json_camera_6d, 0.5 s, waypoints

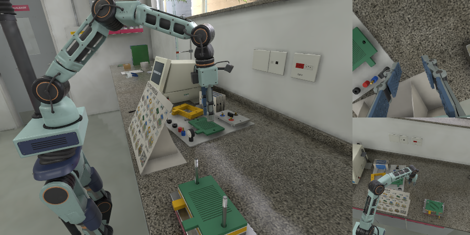R 124 -18 749, 13 89 44, 12 43 -89, 46. Base. Camera 498, -7 -91 -41
{"arm": {"position": [0.124, -0.018, 0.749], "rotation": [0.984, -0.172, 0.047, 0.118, 0.430, -0.895], "gripper": 0.046}, "base": [0.000, 0.000, 0.000]}

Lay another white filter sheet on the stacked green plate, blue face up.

{"arm": {"position": [0.143, -0.084, 0.904], "rotation": [0.741, -0.455, 0.494, 0.638, 0.250, -0.728], "gripper": 0.019}, "base": [0.000, 0.000, 0.000]}
